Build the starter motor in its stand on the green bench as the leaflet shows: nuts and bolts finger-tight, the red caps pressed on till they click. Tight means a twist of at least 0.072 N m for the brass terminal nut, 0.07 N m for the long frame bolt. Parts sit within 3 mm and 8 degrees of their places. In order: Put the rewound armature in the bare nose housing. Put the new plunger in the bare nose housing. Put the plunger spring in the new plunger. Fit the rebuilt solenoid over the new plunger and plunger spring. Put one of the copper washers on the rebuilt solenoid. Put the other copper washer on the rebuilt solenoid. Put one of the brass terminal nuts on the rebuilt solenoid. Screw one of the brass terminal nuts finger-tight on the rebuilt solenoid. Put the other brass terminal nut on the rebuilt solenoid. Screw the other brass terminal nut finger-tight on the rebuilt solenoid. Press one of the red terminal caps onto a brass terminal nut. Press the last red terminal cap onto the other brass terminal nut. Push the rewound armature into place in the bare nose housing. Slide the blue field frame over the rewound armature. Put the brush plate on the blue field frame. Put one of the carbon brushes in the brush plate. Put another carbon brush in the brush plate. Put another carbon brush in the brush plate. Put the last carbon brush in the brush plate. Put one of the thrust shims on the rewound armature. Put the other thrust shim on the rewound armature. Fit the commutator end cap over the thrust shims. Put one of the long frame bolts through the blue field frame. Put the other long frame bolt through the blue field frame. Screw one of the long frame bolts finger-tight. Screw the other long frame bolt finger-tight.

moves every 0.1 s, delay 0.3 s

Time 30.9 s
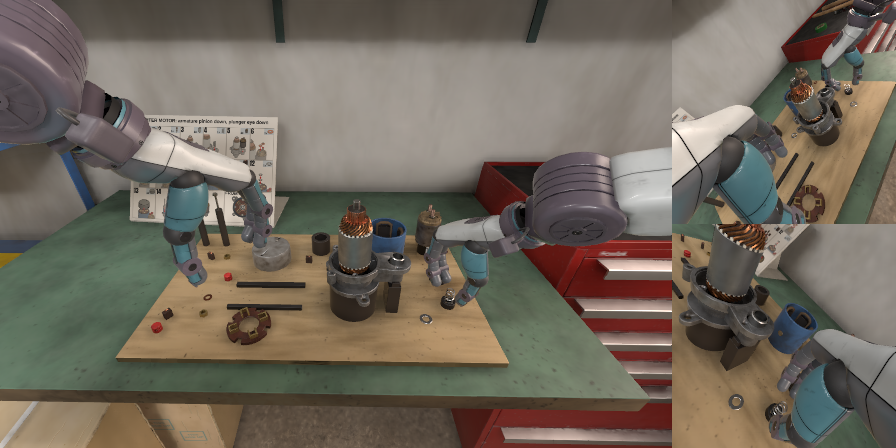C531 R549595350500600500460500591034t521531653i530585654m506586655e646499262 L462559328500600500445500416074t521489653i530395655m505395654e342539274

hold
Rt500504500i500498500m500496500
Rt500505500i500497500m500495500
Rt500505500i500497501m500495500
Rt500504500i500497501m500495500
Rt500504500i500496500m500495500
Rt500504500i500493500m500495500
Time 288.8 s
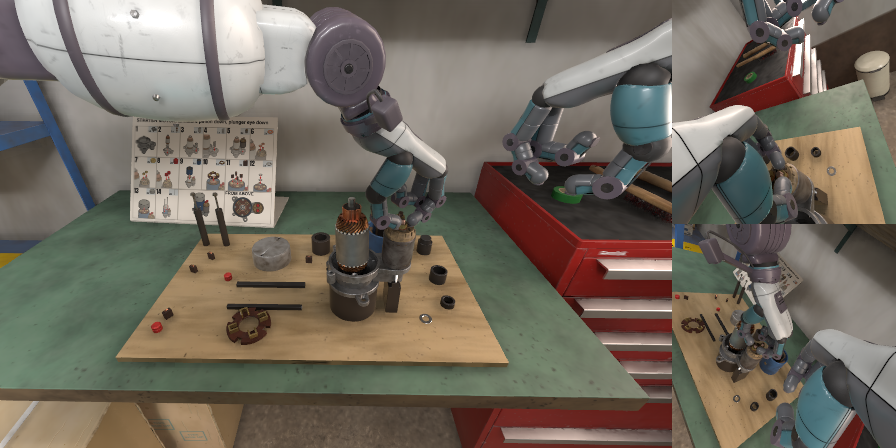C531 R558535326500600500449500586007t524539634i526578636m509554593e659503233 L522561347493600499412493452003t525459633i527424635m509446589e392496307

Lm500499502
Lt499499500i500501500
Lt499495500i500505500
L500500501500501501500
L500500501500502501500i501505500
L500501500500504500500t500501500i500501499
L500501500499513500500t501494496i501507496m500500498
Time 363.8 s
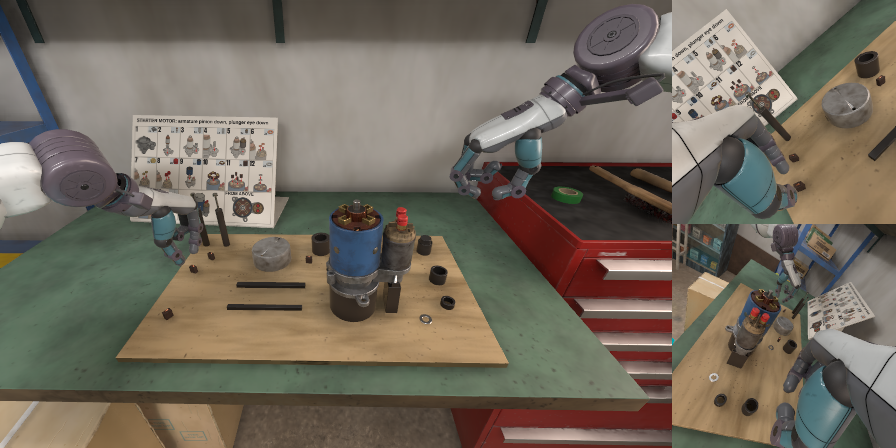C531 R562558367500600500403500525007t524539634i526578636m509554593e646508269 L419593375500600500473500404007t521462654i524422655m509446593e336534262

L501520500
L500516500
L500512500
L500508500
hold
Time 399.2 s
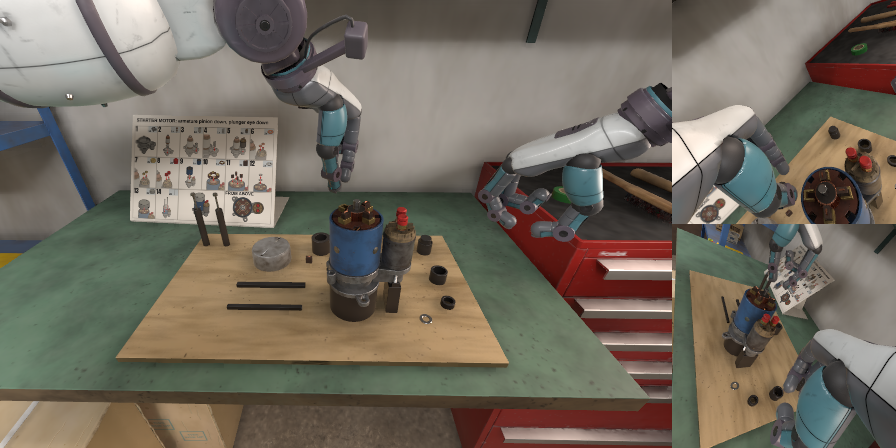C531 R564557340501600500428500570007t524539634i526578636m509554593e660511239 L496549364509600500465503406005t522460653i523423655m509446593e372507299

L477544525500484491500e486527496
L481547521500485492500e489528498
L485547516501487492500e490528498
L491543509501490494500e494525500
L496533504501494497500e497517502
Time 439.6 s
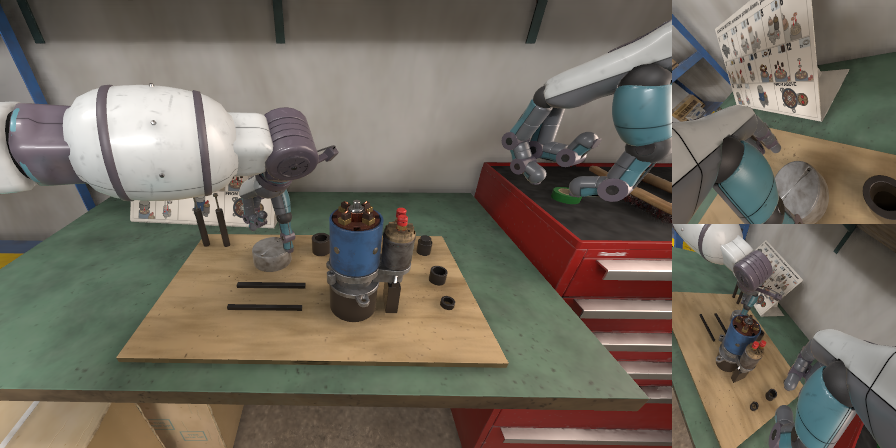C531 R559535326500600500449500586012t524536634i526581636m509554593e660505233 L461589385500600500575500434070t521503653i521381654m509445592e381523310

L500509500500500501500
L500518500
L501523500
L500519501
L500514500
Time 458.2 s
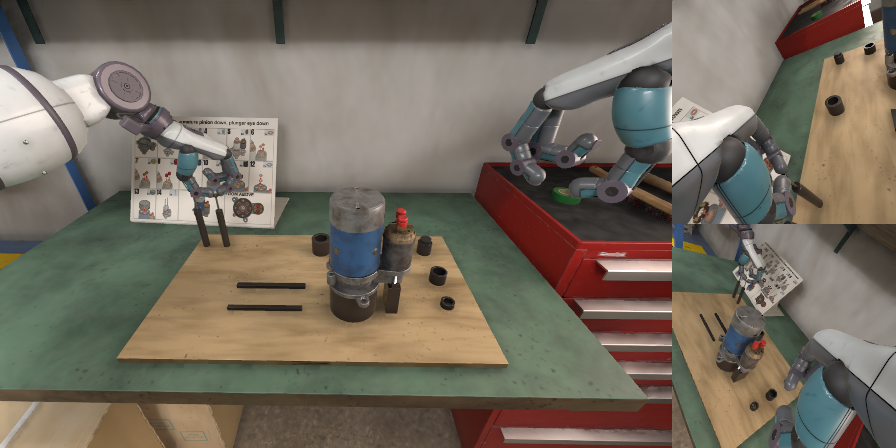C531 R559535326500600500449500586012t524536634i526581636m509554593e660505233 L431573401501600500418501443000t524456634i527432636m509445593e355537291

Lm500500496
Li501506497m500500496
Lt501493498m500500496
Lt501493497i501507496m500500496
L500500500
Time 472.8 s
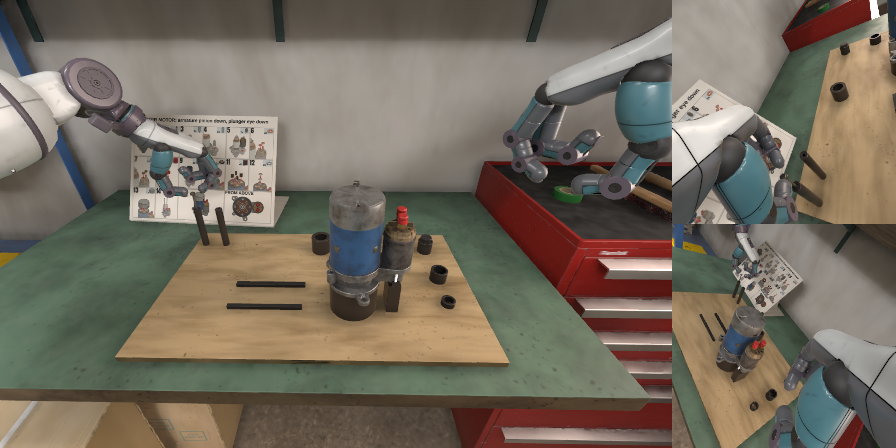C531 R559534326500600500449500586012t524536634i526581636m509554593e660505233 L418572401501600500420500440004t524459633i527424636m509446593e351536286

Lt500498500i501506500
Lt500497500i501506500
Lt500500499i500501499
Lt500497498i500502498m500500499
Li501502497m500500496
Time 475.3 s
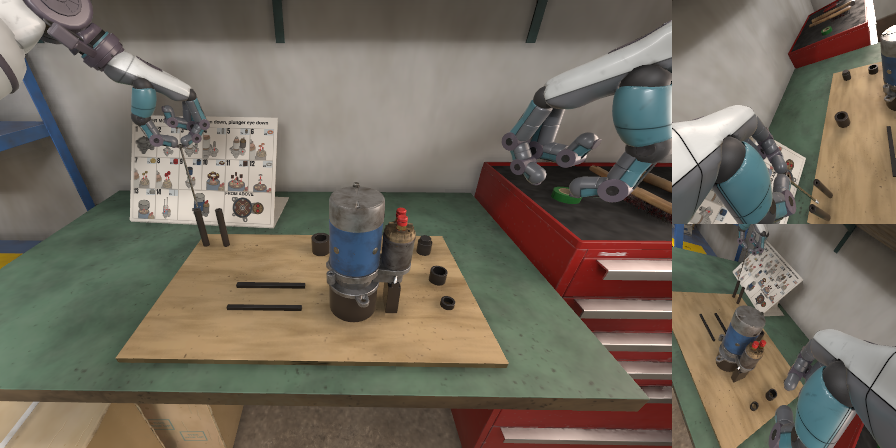C531 R559535326500600500449500586012t524536634i526581636m509554593e660505233 L423544392500600500420500441000t525455633i527432636m509445579e351526285

L520489465499502499500e493495489
L518485476e498493495
L521478484499501499500
L529475487
L539474485499502500500
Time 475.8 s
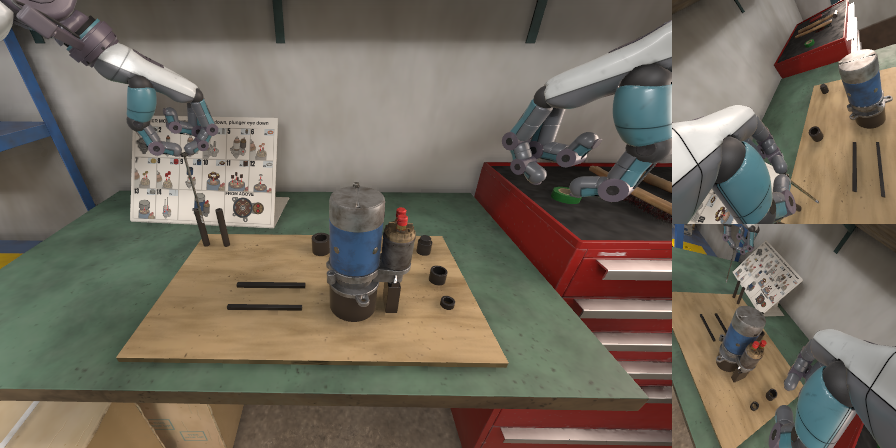C531 R559535326500600500449500586012t524536634i526581636m509554593e660505233 L435539372500600500418500442000t525455633i527432636m509445579e346524277

L546476482499502500500e516481515
L549478481500502500500
L549479480500502500500
L549480480500502499500e520483517
L550480480500502499500e521481516
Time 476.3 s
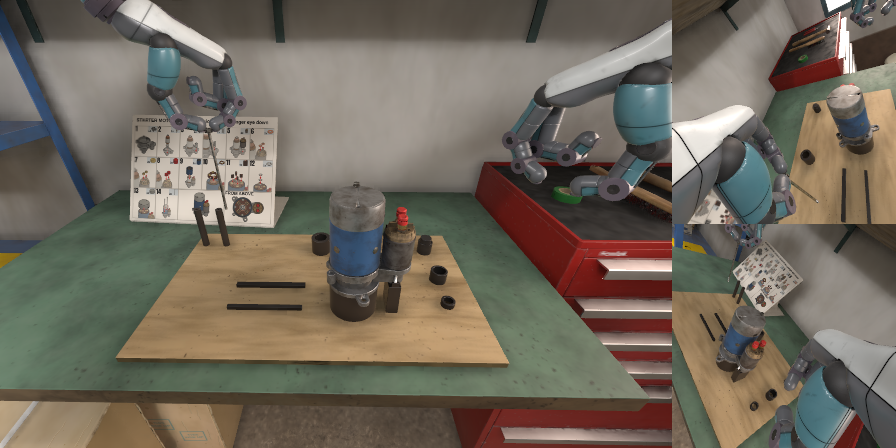C531 R559535326500600500449500586012t524536634i526581636m509554593e660505233 L454527364500600499417500444000t525455633i527432636m509445579e352516283

L550480481e523479516
L550480480500502499500e525480517
L549480480e527480517
L549481480500502500500e527479515
L549482481e530478515
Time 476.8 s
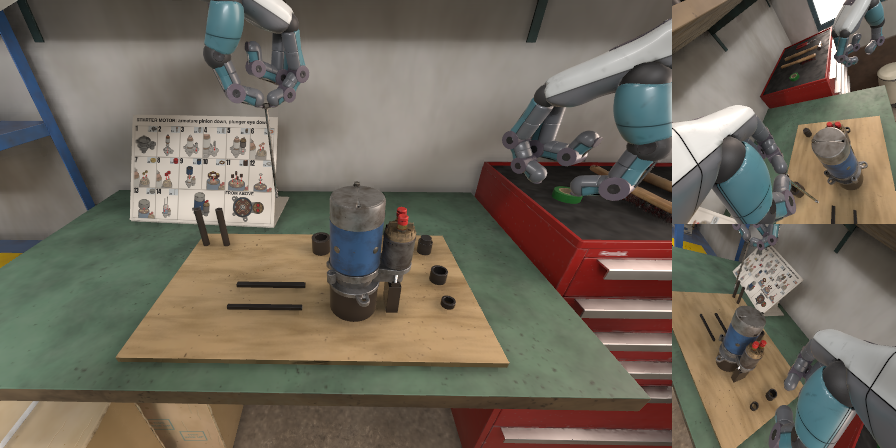C531 R559535326500600500449500586012t524536634i526581636m509554593e660505233 L479517354500600499415500447000t525455633i527432636m509445579e364507292

L545486483499501499500e528481513
L537494486499501499500
L524504490
L511513495
L502514499
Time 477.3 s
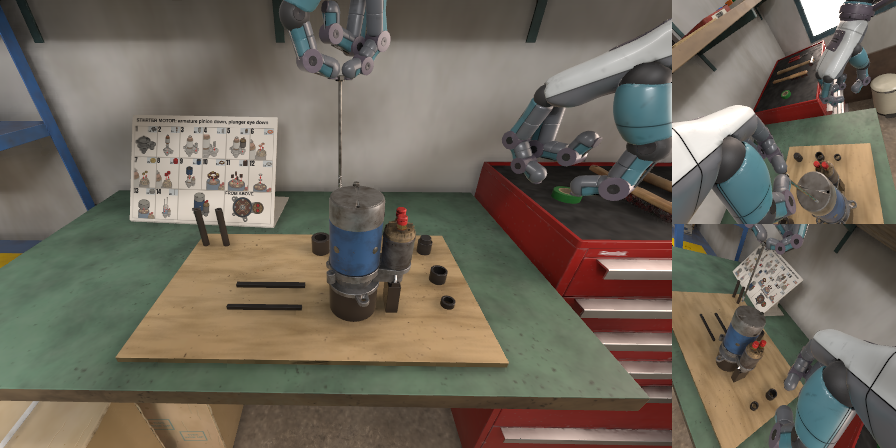C531 R559535326500600500449500586012t524536634i526581636m509554593e660505233 L502509344500600499414499449000t525455633i527432636m509445579e378496299

hold
hold
hold
hold
L500503501
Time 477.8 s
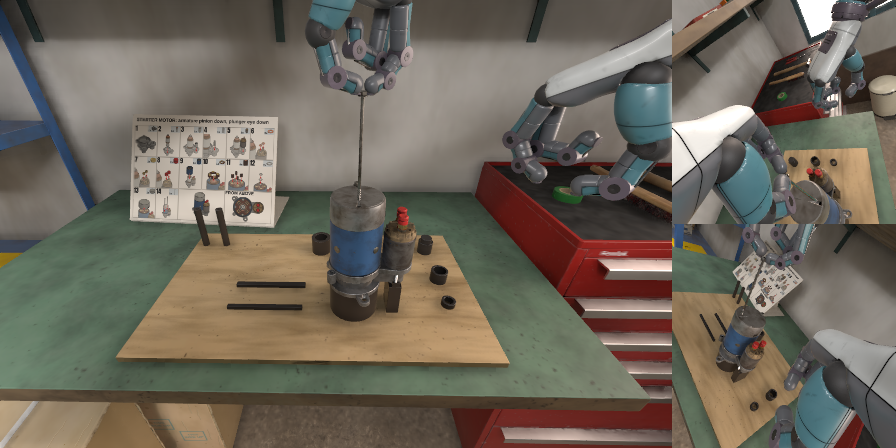C531 R559535326500600500449500586012t524536634i526581636m509554593e660505233 L505513343501600499414500449000t525455633i527432636m509445579e379498300

L500505501499500500500
L500506501
L501505501499500501500
hold
L501502500
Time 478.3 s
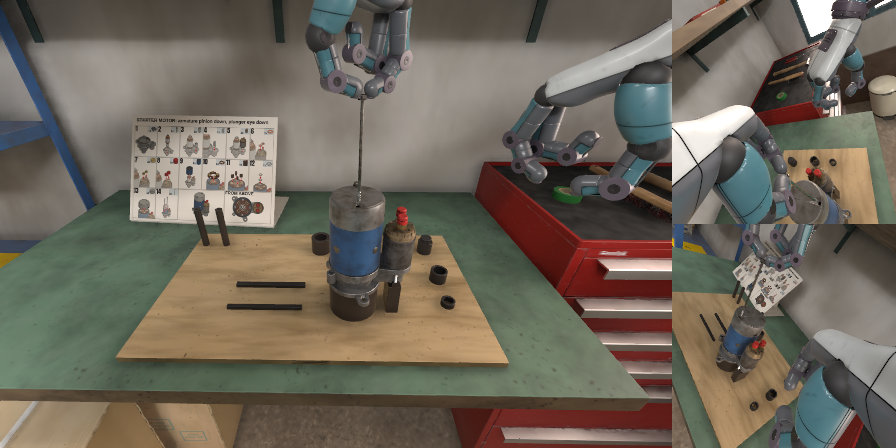C531 R559535326500600500449500586012t524536634i526581636m509554593e660505233 L505515343501600498414499449000t525455633i527432636m509445579e379499300

hold
L499502500
L499502500
L500502500
hold
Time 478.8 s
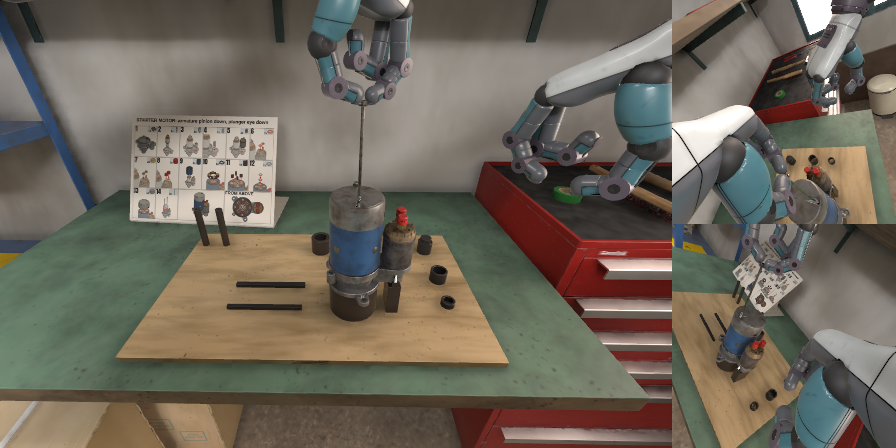C531 R559535326500600500449500586012t524536634i526581636m509554593e660505233 L505516343500600497414498449000t525455633i527432636m509445579e379499301

hold
hold
L500502500
L500505500
L500512500e496503499
L499517500499500500500e495505499
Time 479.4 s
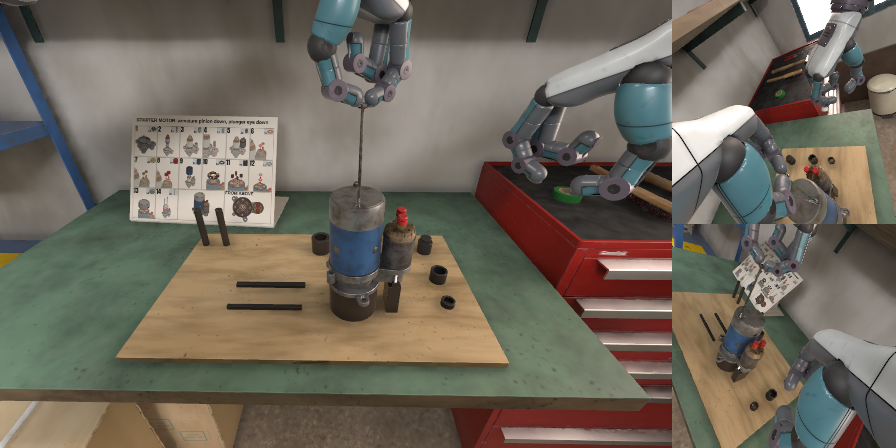C531 R559535326500600500449500586012t524536634i526581636m509554593e660505233 L505517343500600497414498449000t525455633i527432636m509445579e379500301

L499520500
L499520500
L500513501
hold
hold
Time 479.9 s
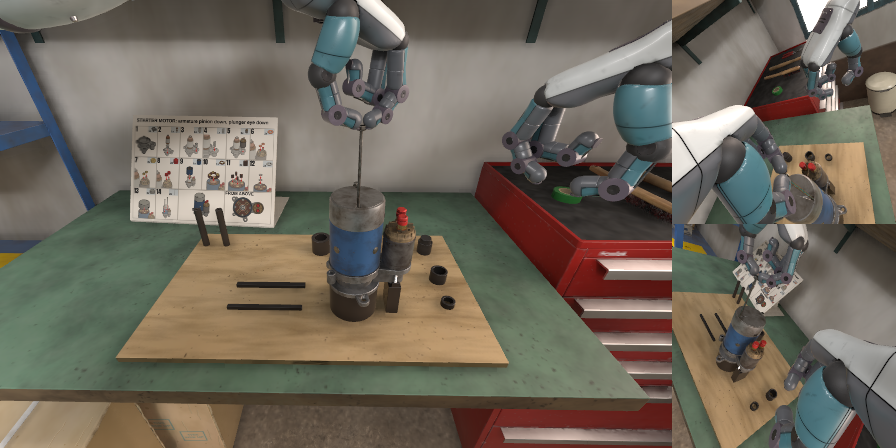C531 R559535326500600500449500586012t524536634i526581636m509554593e660505233 L505525343500600496414498449000t525455633i527432636m509445579e377503301

hold
hold
L500502500
L500506500
L500513500
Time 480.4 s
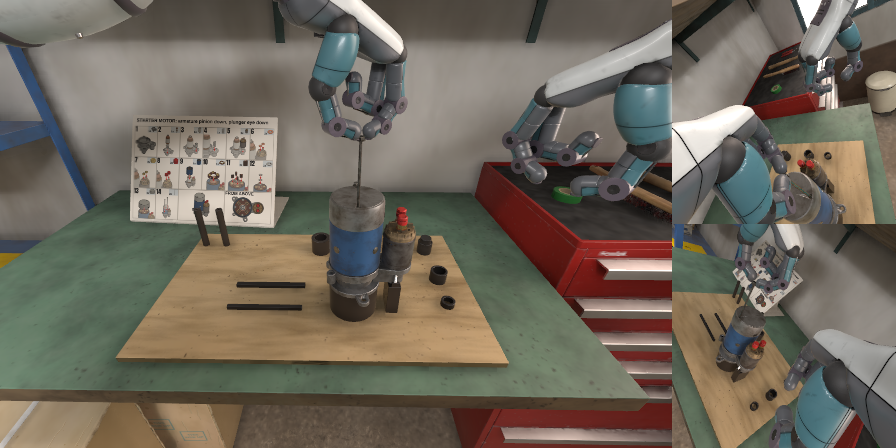C531 R559535326500600500449500586012t524536634i526581636m509554593e660505233 L505526343500600496414498449000t525455633i527432636m509445579e377503301

L500521500
L500527500e495509500
L500530500
L500528500
L500524500
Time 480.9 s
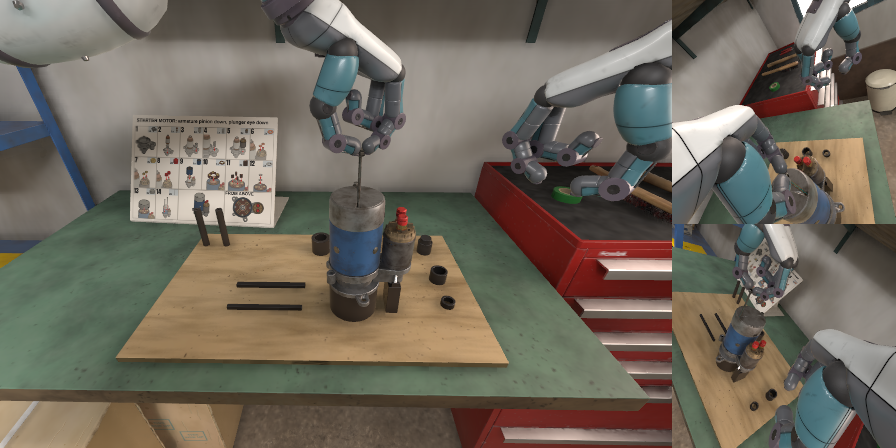C531 R559535326500600500449500586012t524536634i526581636m509554593e660505233 L505534343500600496414498449000t525455633i527432636m509445579e375507302

L500514500
hold
hold
hold
hold
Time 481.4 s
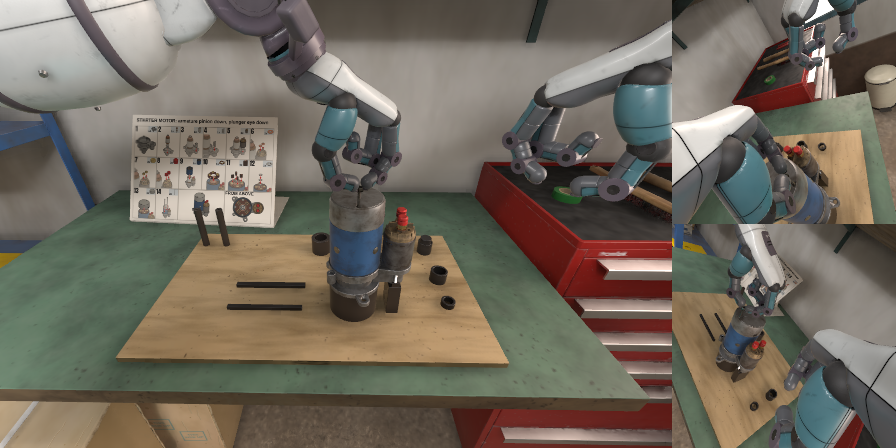C531 R559535326500600500449500586012t524536634i526581636m509554593e660505233 L505544343500600496414498449000t525455633i527432636m509445579e374511302

L500503500499500500500
L499506500
L499508500499500499500
L499507500
L500506500
L500505500
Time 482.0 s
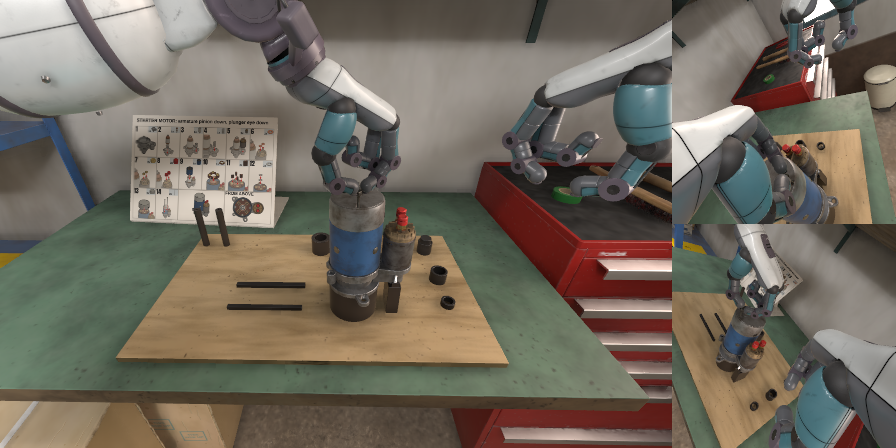C531 R559535326500600500449500586012t524536634i526581636m509554593e660505233 L505546343500600495414498449000t525455633i527432636m509445579e373513302

L500504500
L500503500e500498499
L500502500
hold
hold
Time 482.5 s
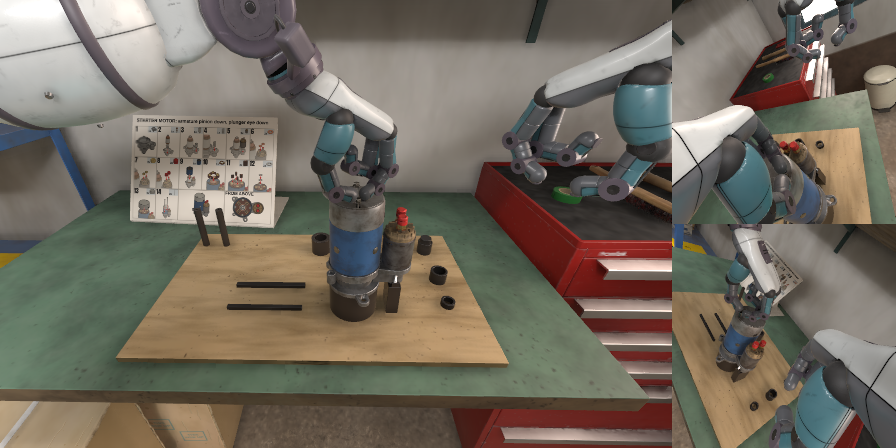C531 R559535326500600500449500586012t524536634i526581636m509554593e660505233 L505548343501600495414498449000t525455633i527432636m509445579e373514302

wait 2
Lt500494497i501505497m500500499
Lt500498499i500502499m500500499
Lt500501500i500499500m500500501
Lm500500501
Lt500502500i500499500
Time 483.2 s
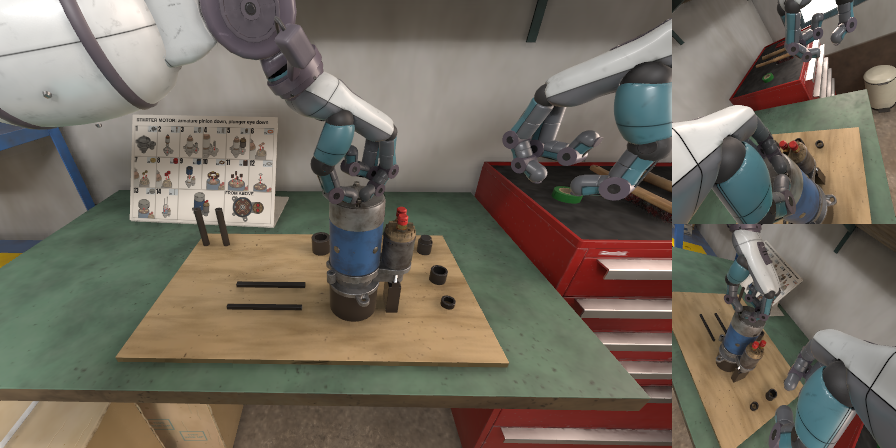C531 R559535326500600500449500586012t524536634i526581636m509554593e660505233 L505548343501600495414498449000t524455633i527432636m509445579e373513302

Lt500503500i499495500m500501504
Lt500506500i499492500m500500507
Lt500504500m500500507
Lt500502500m500500507
Lm500501506
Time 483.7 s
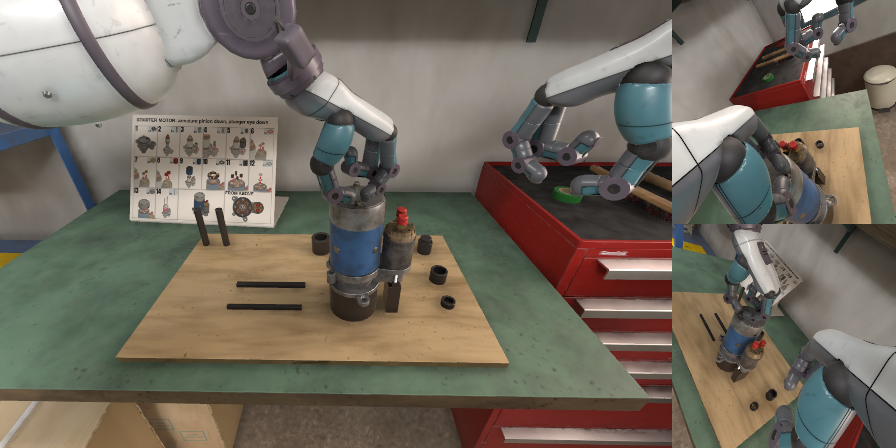C531 R559535326500600500449500586012t524536634i526581636m509554593e660505233 L505548343501600495414498449002t524459633i527427636m509445583e373513302

Lt500499500
L500501499501500500500m500500503
L500502499503500500500
L500502498503500501500
L500501498503500501500
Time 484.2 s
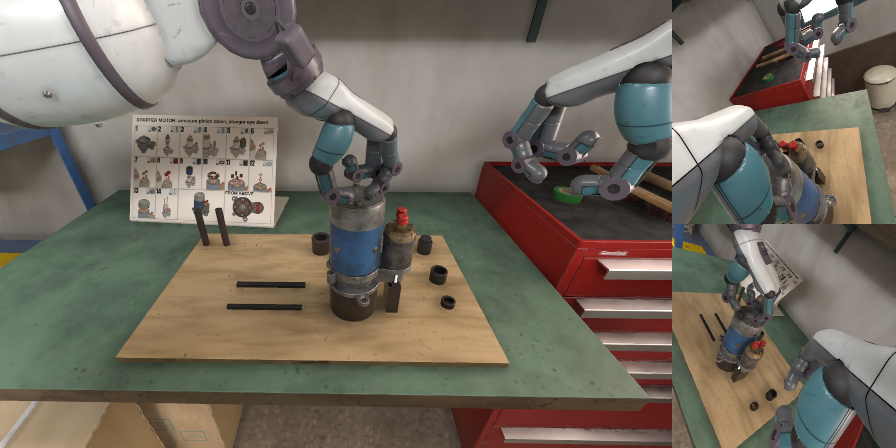C531 R559535326500600500449500586012t524536634i526581636m509554593e660505233 L505548343501600496414498449005t524460633i526423636m509446592e373513302

L500501499
hold
hold
hold
Lt500499500i500502500
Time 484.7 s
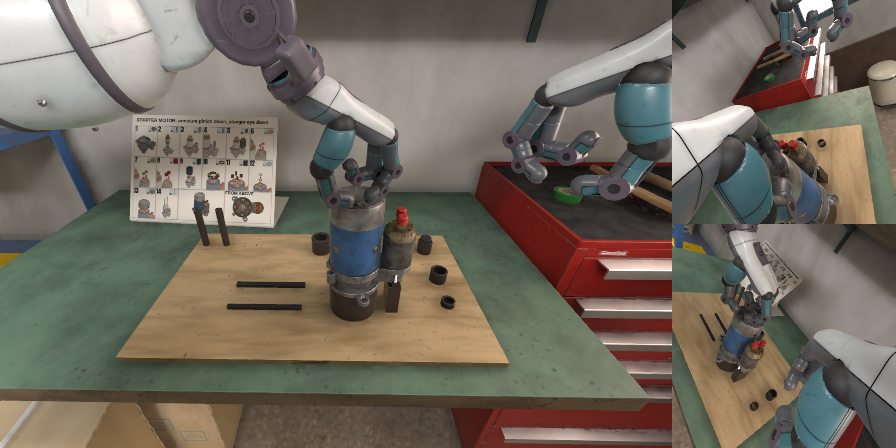C531 R559535326500600500449500586012t524536634i526581636m509554593e660505233 L505549343500600500414500449005t524460633i526423636m509446593e372513301

L500500499t500496500i501505500
L500500499501502500500t500496500i501505500
L500500500501506500500t500496500i501505500
L501500500500518500500t500497500i500505500
L501500500499532500500t500497500i500505500
L501501501499541500500t500497500i500501500e515524517
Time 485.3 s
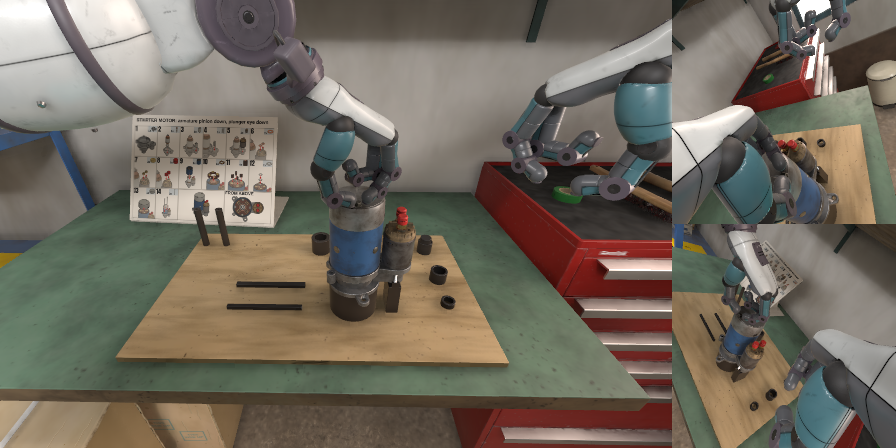C531 R559535326500600500449500586012t524536634i526581636m509554593e660505233 L505549343500600501412500452000t524456633i527428636m509446593e372514302

L501502501500542500500t500501500i501502499
L501502501500528500500t500498498i501504498m500500499
Lt500496497i501507497m500501496
L499501500499502501500t501493496i501507496
L499501500m500500496
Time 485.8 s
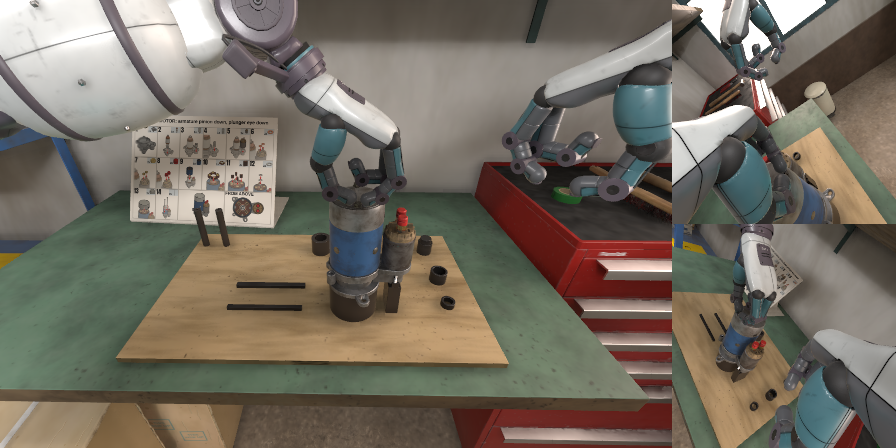C531 R559535326500600500449500586012t524536634i526581636m509554593e660505233 L506549343501600501400501509000t524455634i528431636m509446593e378525308

Lm500500496
L499501500500502500500m500500496
L499501499500515500500m500500496
L499501499500529501500e522510515
L500501499499537501500m500500496
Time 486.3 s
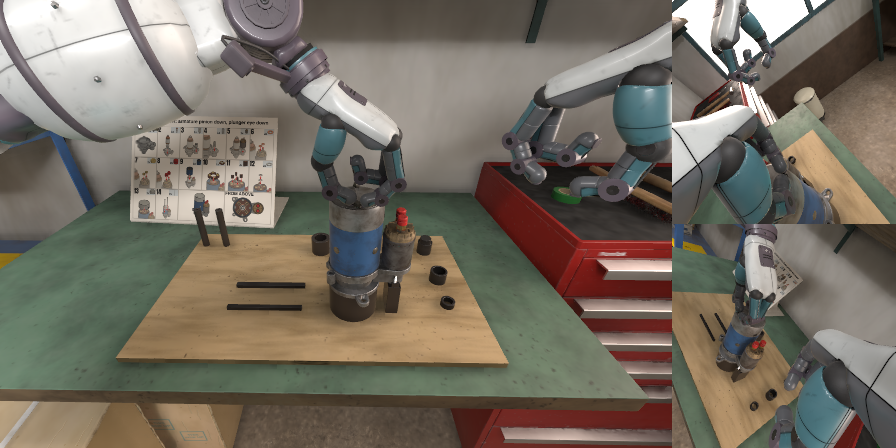C531 R559535326500600500449500586012t524536634i526581636m509554593e660505233 L506549343500600500401500512000t524455633i527430636m509446586e379525309

L500501500499536501500
L500501500500524500500m500500497e521507512
Lm500499498
hold
Lm500498498
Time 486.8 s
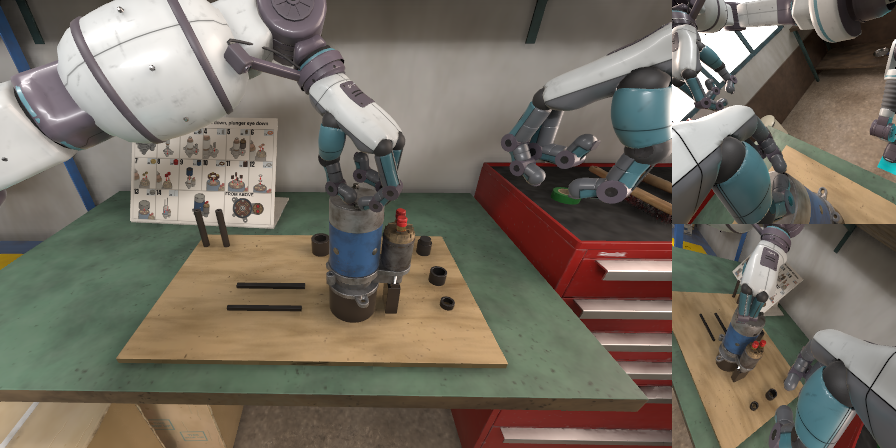C531 R559535326500600500449500586012t524536634i526581636m509554593e660505233 L506549342501600500420501559000t524455633i527430636m509446581e391530317

Lt501495498i501506498m500499499
L499501500500497501500t500498499i500502499m500501500
L499501500500493501500t500501500i500499500m500501501
L498501500500481500500
L498501501500469500500t500502500i500498500e473490484
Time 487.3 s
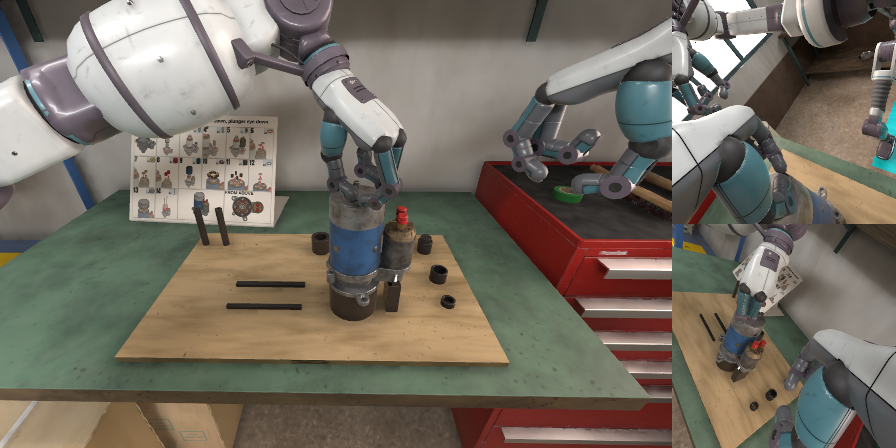C531 R559534326500600500449500586012t524536634i526581636m509554593e660505233 L506548342500600500420500560000t524455633i527430636m509444579e391529317

L498499500500461499500
L499498500500458499500t500503500i499497500e467478476
L499500500500456499500t500503500i499496500m500500502
L499499500501456499500t500502500m500501506
L499499499501456498500m500500507e482472479
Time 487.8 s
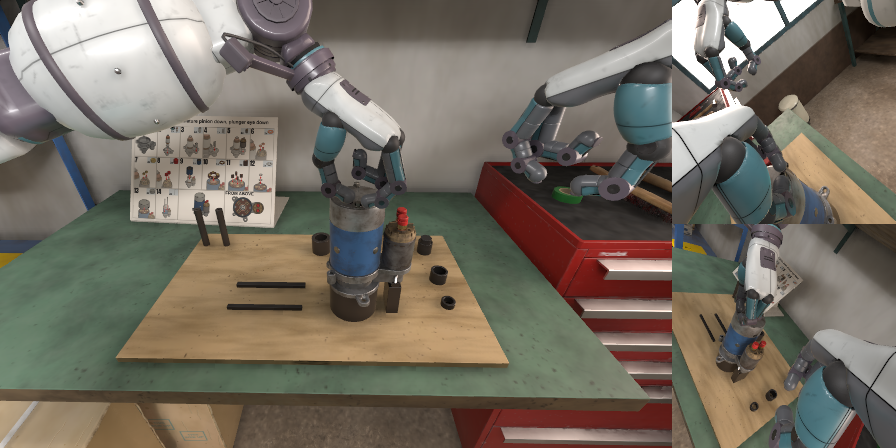C531 R559535326500600500449500586012t524536634i526581636m509554593e660505233 L505549343499600499401499512001t524457633i527428636m509445580e380524309

L499498499501456498500m500500508
L499498499501456499500m500500507
L499499500501456499500e506467492
L500499500501455500500m499500503
L500499500501455500500
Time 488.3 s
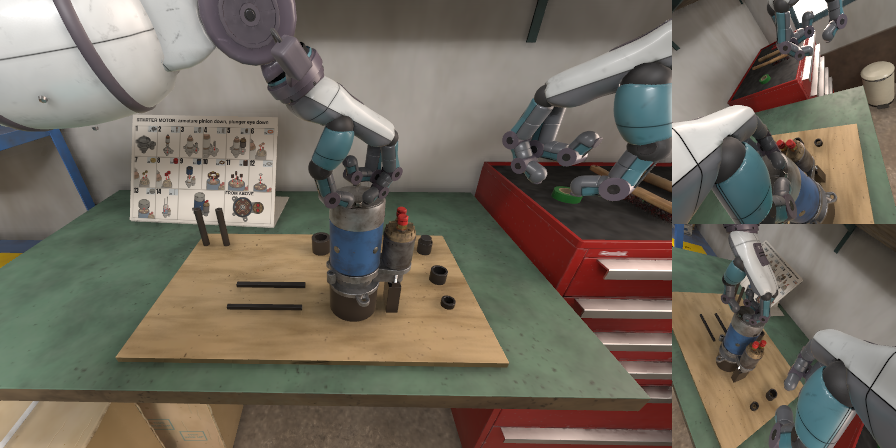C531 R559535326500600500449500586012t524536634i526581636m509554593e660505233 L505549343500600498421499439004t524459633i526424636m509446590e373510301

L500499499501456500500
L500499499501459501500e533483514
L500499500502473501500
L501500500501488501500
hold
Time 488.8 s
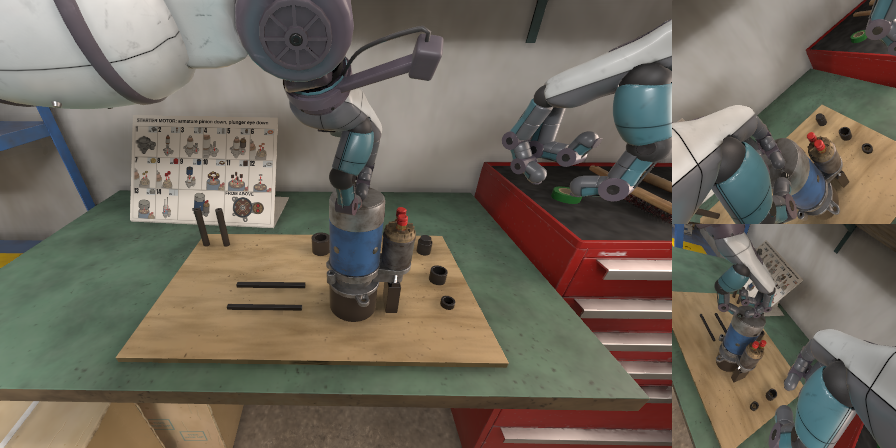C531 R559535326500600500449500586012t524536634i526581636m509554593e660505233 L504549342501600499485499401004t524459633i526424636m508446593e383497303

hold
hold
hold
L500500501501501501500t500497501i500504500
L500500500501503501500t500495501i501505500
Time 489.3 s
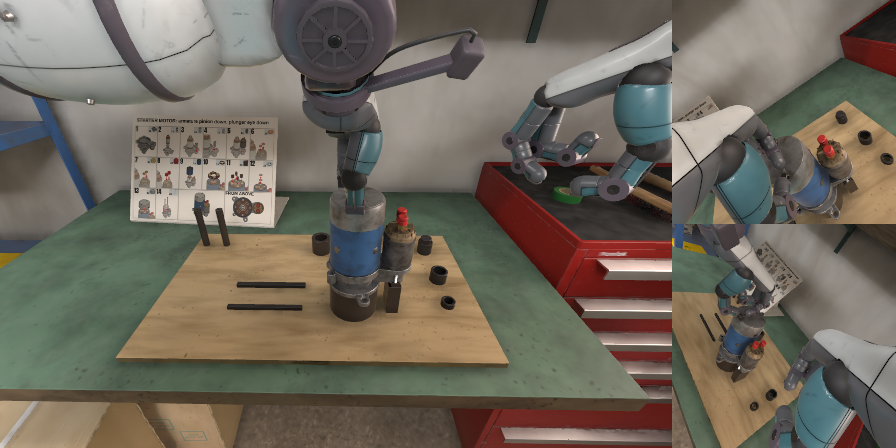C531 R559535326500600500449500586012t524536634i526581636m509554593e660505233 L504549342501600500495500400004t524459633i526424636m508446593e386496304

L500500500500507500500t500495500i501506500
L500500500500511500500t500496500i501506500
L500500501500518500500t500500499i500506500
L500500501500525500500i500501499
L500501500499534500500t501498498i501503497m500500498
